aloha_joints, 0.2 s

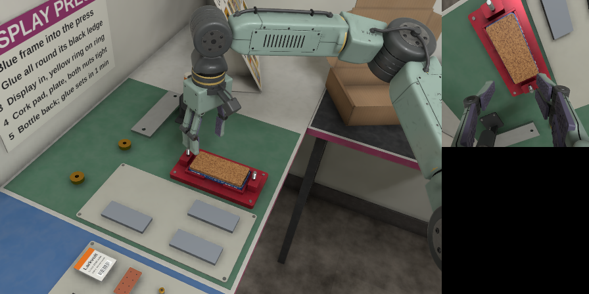R joints 45 108 -85 96 108 -94 60, 739 42 88, 0 0 -100, 15 99 0, 66. Torso joints 574. Base. Camera 323 516 661, 45 -57 -69, -75 -66 6
[0.791, 1.881, -1.475, 1.669, 1.891, -1.635, 1.050, 0.55, 0.574, 0.000, 0.000, 0.000]

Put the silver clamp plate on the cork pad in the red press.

[0.717, 1.910, -1.541, 1.501, 1.908, -1.621, 1.357, 0.55, 0.574, 0.000, 0.000, 0.000]
